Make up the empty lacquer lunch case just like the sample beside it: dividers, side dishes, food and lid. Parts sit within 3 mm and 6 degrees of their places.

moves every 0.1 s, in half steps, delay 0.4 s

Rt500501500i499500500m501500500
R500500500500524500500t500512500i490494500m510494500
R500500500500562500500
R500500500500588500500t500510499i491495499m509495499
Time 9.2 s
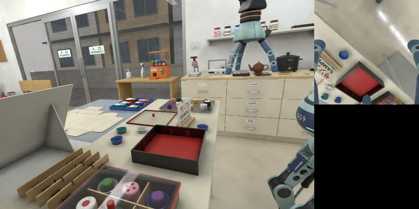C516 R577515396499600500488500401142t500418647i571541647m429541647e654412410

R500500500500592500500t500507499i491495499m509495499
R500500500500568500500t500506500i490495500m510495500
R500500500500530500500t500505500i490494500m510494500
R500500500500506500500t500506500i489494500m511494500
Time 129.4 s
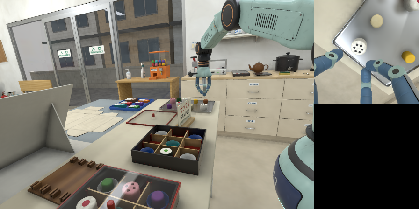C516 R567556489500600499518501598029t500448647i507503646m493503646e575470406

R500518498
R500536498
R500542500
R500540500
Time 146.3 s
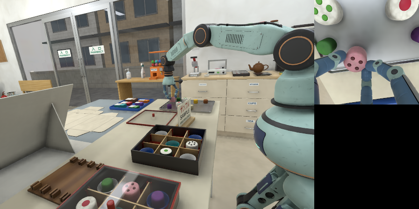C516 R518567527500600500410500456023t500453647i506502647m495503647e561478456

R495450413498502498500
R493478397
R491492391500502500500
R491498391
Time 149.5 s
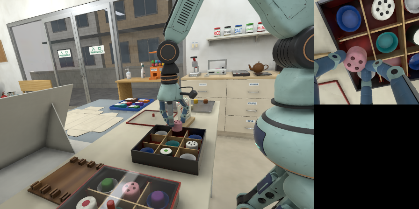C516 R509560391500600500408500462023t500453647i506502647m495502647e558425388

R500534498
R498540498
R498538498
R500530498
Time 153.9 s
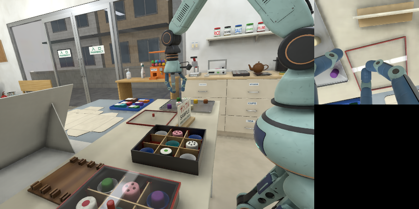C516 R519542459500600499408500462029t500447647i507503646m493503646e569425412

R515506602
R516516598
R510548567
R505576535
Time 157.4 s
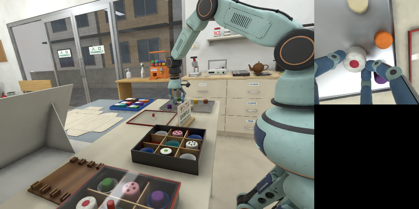C516 R525570500500600500408500461023t500453646i506502647m494502647e562453443

R475466414498466500500
R473488399500464498500
R473500395500464498500
R475500399498466500500
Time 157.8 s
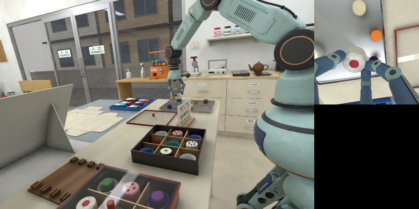C516 R524555496500600500411500455023t500452646i505501647m494502647e565443436

R475500399498464500500
R475500399498464500500
R475498399498464500500
R473498397498464500500
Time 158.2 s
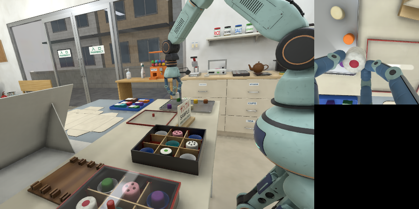C516 R519551475500600501426501433023t500452646i505501647m494502647e564434424

R473500399500466500500
R473500399500466502500
R475500397498464502500
R475500397498464500500
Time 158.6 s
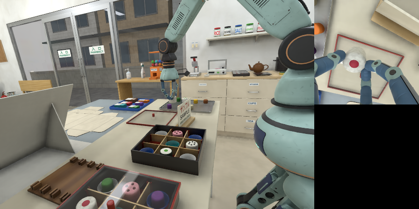C516 R512550450500600500450501413023t500452646i505501647m494502647e563428411

R473500397498464500500
R473500399498466500500
R475500399498464500500
R475500399498464500500
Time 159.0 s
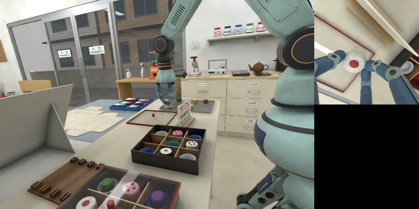C516 R507550431500600501471501404023t500452646i505501647m494502647e562426403

R475500397498464500500
R474502401498466500500
R474514405498466500500
R475526414498466500500
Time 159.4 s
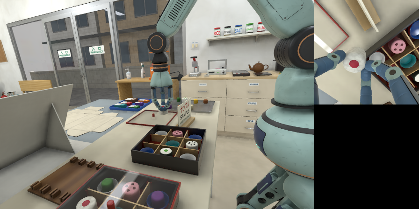C516 R502550408500600501499501400023t500452646i505501647m494502647e560425394

R485540444498474502500
R494546477500484502500
R500530498
hold
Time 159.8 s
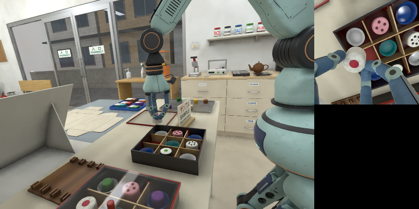C516 R496552386501600500525500403023t500452646i505501647m494502647e556426385

hold
hold
R500516498
R502534498
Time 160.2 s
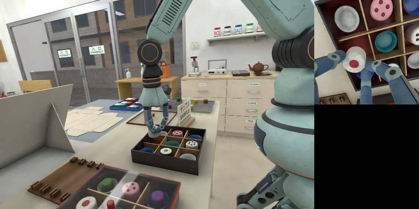C516 R494560378500600501538500408023t500452646i505501647m494502647e550431382

R502540498
R502538500
R502530500
R500518500
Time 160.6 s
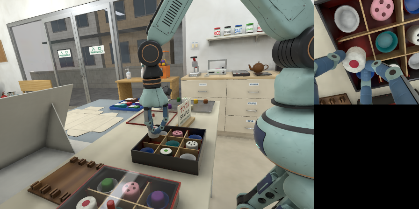C516 R494561378500600500538500408023t500452646i505501647m494502647e549432382

R500510500
hold
hold
Rt500495500i502503500m498503500
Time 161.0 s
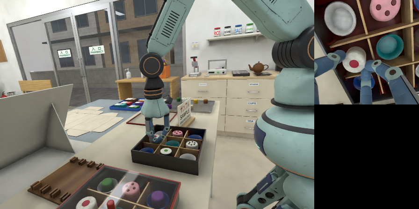C516 R494569378500600500538500408023t500452646i505501647m494502647e545436382

Rt500492500
Rt500491500m499502500
Rt500496500i500502500m501501499
Rt500502500
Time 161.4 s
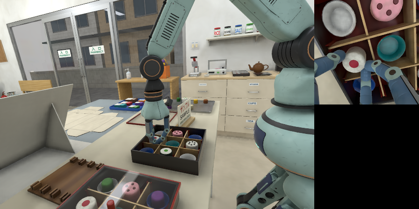C516 R494570378500600500538500408024t500452646i505501647m494502647e544436382

Rt500506500
hold
Rt500502500
hold
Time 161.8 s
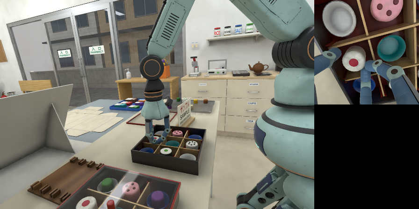C516 R494570378500600500538500408030t500444646i506502646m493502646e544436382

Rt500499500i501502500
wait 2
R500476498
R500446500i500502500
R502418504500502500500
R505406514500504500500
R510420545500510500500
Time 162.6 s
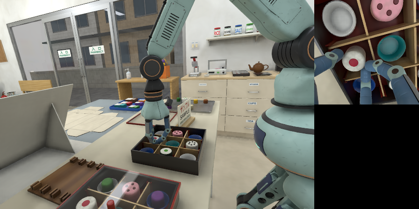C516 R494570378500600500538500408028t500448646i506502646m493502646e544436382

R518448576498516498500t500499500
R522476594498520498500
R523492600500520500500
R525498605502518500500
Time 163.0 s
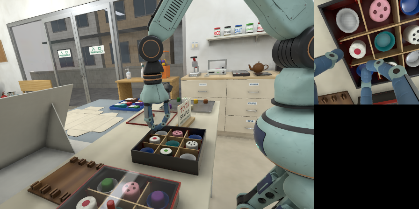C516 R495554379499600500537501407029t500448646i507503646m493503646e554428383

R527500605502518498500
R525502603502520498500
R525502603502520500500
R525500605500518500500
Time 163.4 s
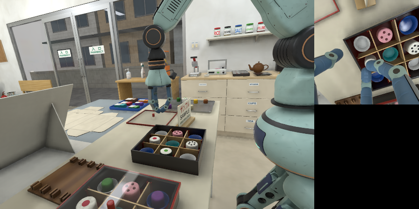C516 R499547399500600499524499403029t500448646i507503646m493503646e561424390

R523500602500518500500
R525500605502520500500
R525500605502520498500
R525500603502518498500
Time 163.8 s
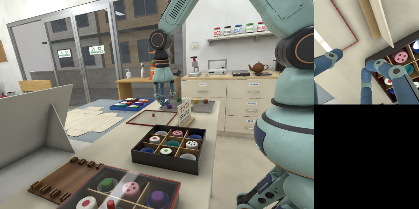C516 R505547422500600500509500400029t500448646i507503646m493503646e563424399

R525500607502518500500
R525502603502520500500
R525502603502520500500
R525500605502520500500
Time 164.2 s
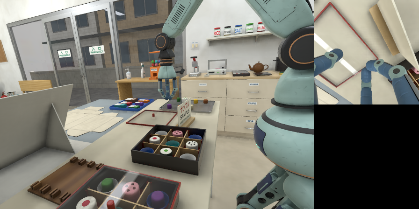C516 R511547444500600499495499400029t500448646i507503646m493503646e564426409

R523500602502518500500
R525500605502518498500
R525500607500520498500
R525502603500520500500
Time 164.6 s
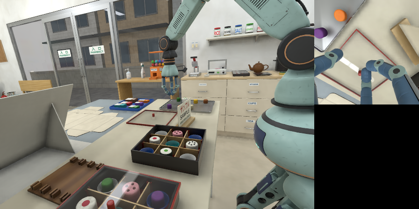C516 R516547468500600499480499402029t500448646i507503646m493503646e565431420

R525502605502518500500
R523500602502518500500
R525500603502518500500
R525502605502520500500
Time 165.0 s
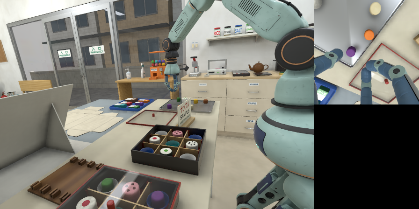C516 R522547491500600499466499406029t500448646i507503646m493503646e565439432

R525506601502520500500
R521532586502518500500
R515558563502516500500
R507564535502510500500
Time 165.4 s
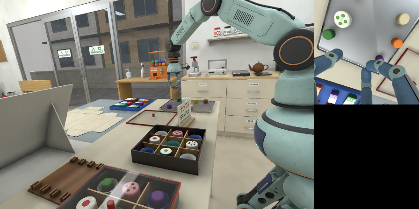C516 R527547514500600499453499412029t500448646i507503646m493503646e567451445

R501556512
R500532500
R498510498
hold
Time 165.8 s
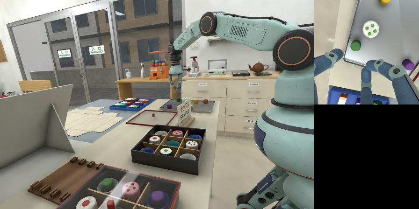C516 R532553532500600499441500419029t500448646i507503646m493503646e569470457

R500500500
R500502500
R500518500
R500534500
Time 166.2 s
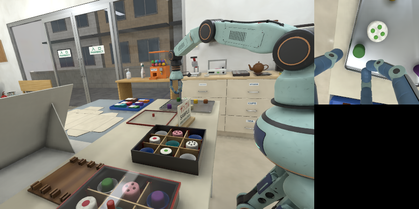C516 R532561534500600500440500420029t500448646i507503646m493503646e568474459

R500542500
R500540500
R500532500
R500522500
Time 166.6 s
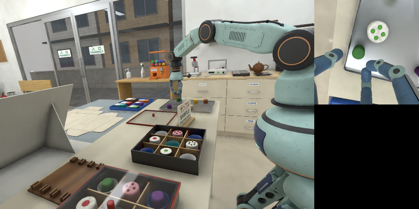C516 R532564534500600500440500420029t500448646i507503646m493503646e568475459

R500510500
R500504500
hold
hold
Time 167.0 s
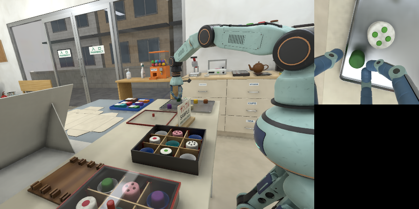C516 R532571534500600500440500420029t500448646i507503646m493503646e568480460

Rt500505500i496499500m503499500
hold
Rt500505500i496499500
Rt500505500i497499500
Rt500505500
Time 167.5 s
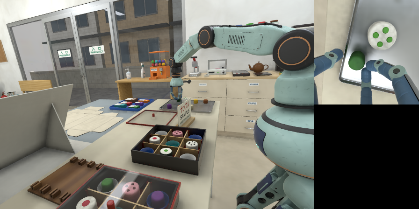C516 R532572534500600500440500420029t500448646i507503646m493503646e568481460

Rt500505500
Rt500505500
Rt500505500
Rt500505500
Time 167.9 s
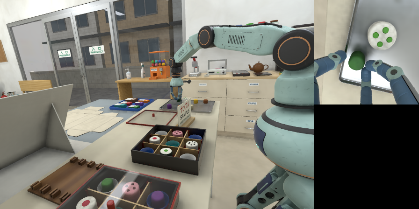C516 R532572534500600500440500420024t500455647i506503648m493503647e568480460

Rt500505500
Rt500505500
R500496500t500501500i495498498m504499498
R500482500t500504499i491496495m508496496
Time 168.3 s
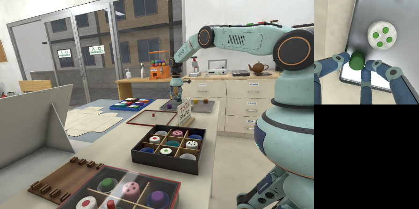C516 R532572534500600500440500420020t500461647i506502648m493503647e568480460

R500464500t500507498i487493492m512494493
R500436500t500509497i486493491m514493491
R500414498
R497404484500496500500t500509498i486493492m514494492
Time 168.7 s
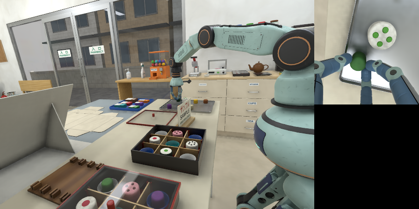C516 R532572534500600500440500420018t500463647i506503648m493503648e568480460

R493408465500490500500
R483438436498482500500
R478470410498478500500
R477490398500478500500
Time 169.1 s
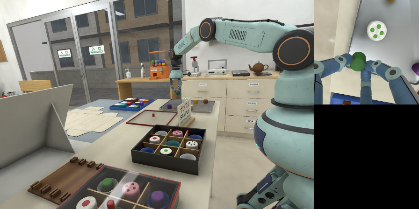C516 R532556533500600500440500420015t500465646i505502647m494502647e569473458

R475494391500478500500
R475498391498480498500
R477500396498480498500
R475500393498478500500
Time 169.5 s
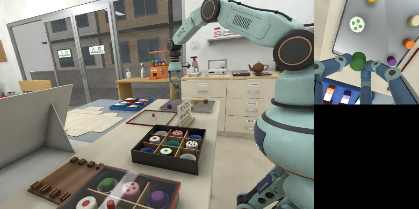C516 R528545518500600500452500412015t500465646i505502648m494502647e568454448

R475498393498478500500
R475500395498478500500
R475500395498478500500
R475500393498478500500
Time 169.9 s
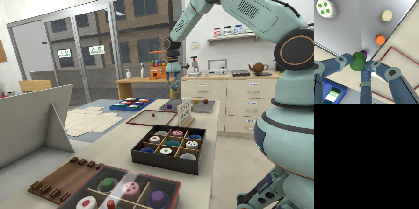C516 R523545494500600501466501406015t500465646i505502648m494502647e567440434

R477500394498478500500
R477500394498478500500
R475498395500478500500
R475498393500478500500
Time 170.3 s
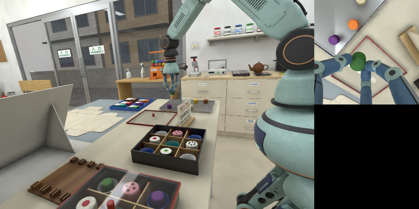C516 R517545471500600500483501402015t500465646i505502648m494502647e566431421

R475500395498480500500
R475502395498478500500
R475500395498478500500
R475500393498478500500
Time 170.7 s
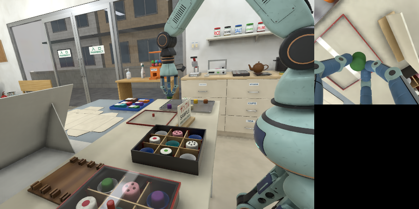C516 R512545447500600501500501400015t500465646i505502648m494502647e566426410

R475500393498478500500
R475500395498478502500
R477506400498480502500
R481532416498480500500
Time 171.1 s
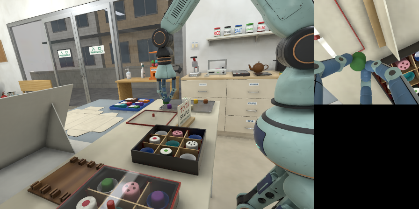C516 R507545424500600501516501401015t500465646i505502648m494502647e565423400

R487560441498482500500
R491568469498490500500
R497558490
R500532500
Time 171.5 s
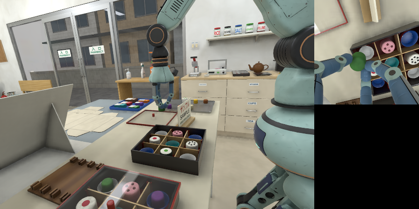C516 R502546401500600501532501405015t500465646i505502648m494502647e563422392

hold
hold
hold
R500518502
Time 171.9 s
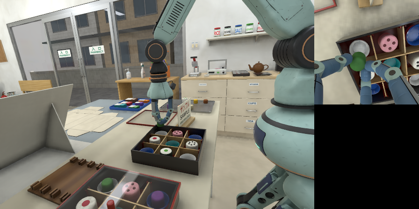C516 R500559395501600500538500407015t500465646i505502648m494502647e554428390

R500536502
R500544502
R500542502
R500530500
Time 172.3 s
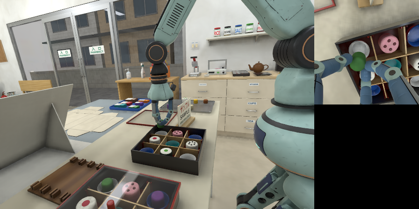C516 R500560395500600500538500407015t500465646i505502648m494502647e554429390

R500520500
hold
hold
hold
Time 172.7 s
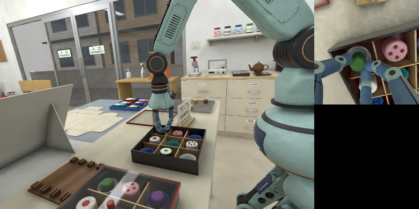C516 R500569396501600500538500407015t500465646i505502648m494502647e548433391

R502500500
Rt500493500i502502500m499502500
R500500500
Rt500493500i502502500
Rt500494500i501502500m501501499
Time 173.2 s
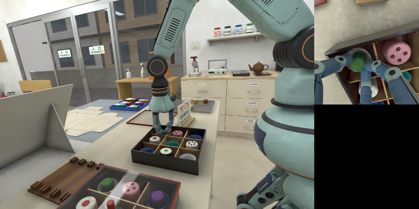C516 R500571396500600500538500407015t500465646i505502648m494502647e547435391

Rt500498500
hold
Rt500501500i502503500
Rt500501500
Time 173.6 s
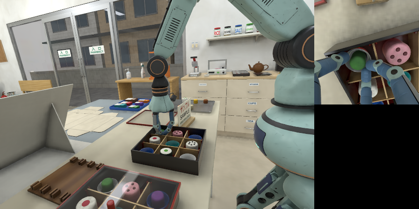C516 R500571396500600500538500407023t500458646i507503648m492504647e547435391

Rt500501500i501504500
Ri500503500
Ri499502500
hold
Ri499500501
R500496500i498499500
R500476500i498498500
R500450500i499499500
R500422502i500499500
R503408512500502500500i500500499
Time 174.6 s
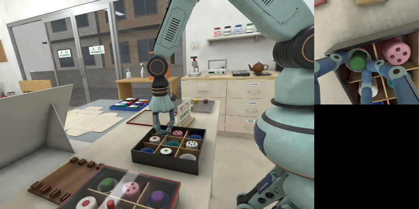C516 R500571396500600500538500407024t500457646i507505647m493504647e547435391

R506420543500508500500
R510442573500512500500
R512470593500514498500
R513492602500514498500
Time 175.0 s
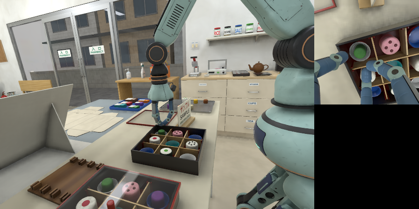C516 R500558396500600500538500407024t500457646i507504647m492504647e553429390

R515502608500516500500
R515500606500516500500
R517500606502514500500
R515500606502514500500
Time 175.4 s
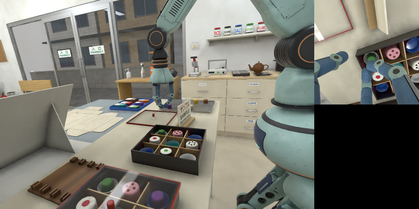C516 R503547413500600500529500404024t500457646i507504647m493504647e562423394

R515500604502514500500
R515500604502514498500
R515502606502516498500
R515502606502516500500
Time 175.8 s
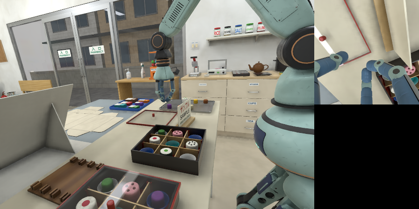C516 R506547436500600499518499402024t500457646i507504647m493504647e563426404

R515500606502514500500
R515500604500514500500
R515500604500514500500
R513506600502514500500
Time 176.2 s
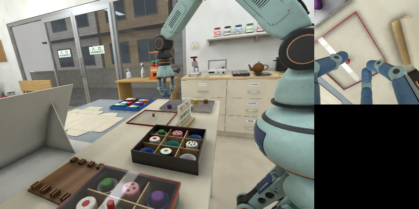C516 R509547459500600500506500400024t500457646i507504647m493504647e562430415

R513532585502514500500
R509558561502514500500
R503564532
R501556510
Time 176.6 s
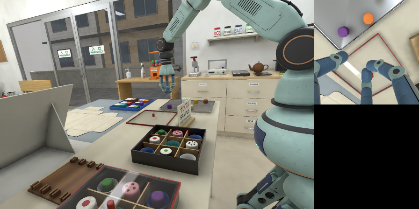C516 R513547483500600499496499400024t500457646i507504647m493504647e562437426

R500532500
hold
R500500498
hold
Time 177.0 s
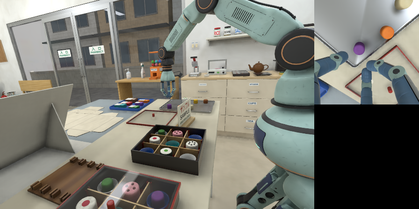C516 R514559494500600499488499401024t500457646i507504647m493504647e560448437

hold
hold
R500518500
R500536500
